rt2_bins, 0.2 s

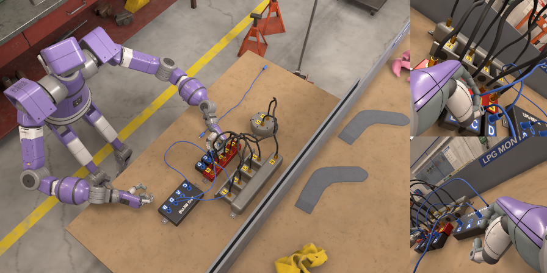R 586 -93 77, 13 91 -40, 99 -14 0, 13, tips 17 27 107, 17 67 108, 6 43 74, -10 40 66. L 684 222 76, 23 -89 -40, -92 -33 20, 0, tips 16 -40 104, 19 -54 108, 6 -45 62, -10 -43 56. Base. Camera 1276 -486 1639, -36 41 -84, 77 64 -3

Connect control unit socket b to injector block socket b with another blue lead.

0 128 128 128 128 128 128 218 128 128 128 128 128 128 128 128 128 128 128 128 128 128 128 128 128 128 254 128 128 128 128 128 128 128 128 128 128 128 128 128 128 128
